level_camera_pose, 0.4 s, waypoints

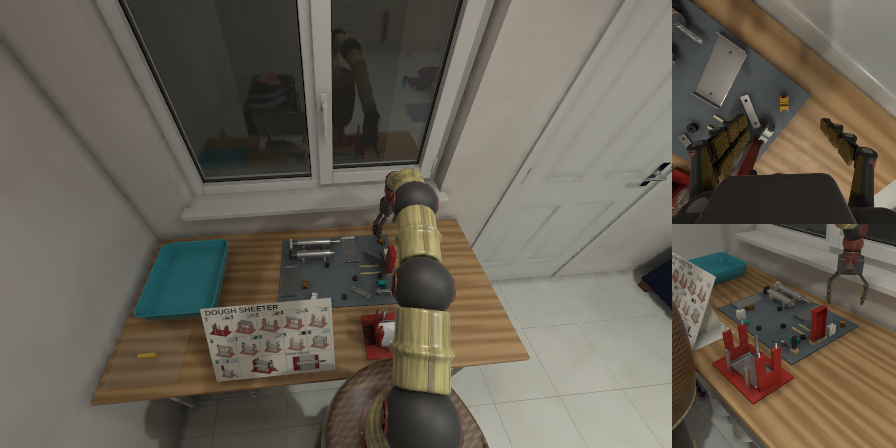R 234 954 835, -1 100 0, 73 1 68, 112. Base. Camera 1089, 0 74 67, 100 0 0
R558738459499600500573501568112 B500500500

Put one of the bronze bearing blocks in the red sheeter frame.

R558757459500600501573499568072
